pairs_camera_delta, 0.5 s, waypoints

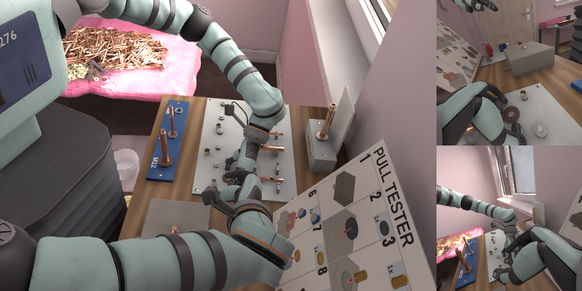R 5 67 617, -61 -4 79, 70 -50 52, 21, tips 13 16 104, 13 62 106, 5 37 62. L 21 81 846, -54 61 58, -9 -72 68, 26, tips 13 -13 90, 13 -66 91, 6 -36 62. Base. Camera 668, 4 -69 -72

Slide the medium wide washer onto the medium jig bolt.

R: position x=+0 y=+0 z=+0 grip=-1 thumb thumb_x=+0 thumb_y=+1 thumb_z=+0 index index_x=+0 index_y=+0 index_z=+0 middle middle_x=+0 middle_y=+0 middle_z=+0 | L: position x=+0 y=+2 z=+3 rotation rx=+0.1 ry=+0.1 rz=-0.1 grip=-4 thumb thumb_x=+0 thumb_y=-4 thumb_z=+0 index index_x=+0 index_y=+5 index_z=+1 middle middle_x=+0 middle_y=+0 middle_z=+0 | base forward=+0 left=+0 turn_left=+0.0
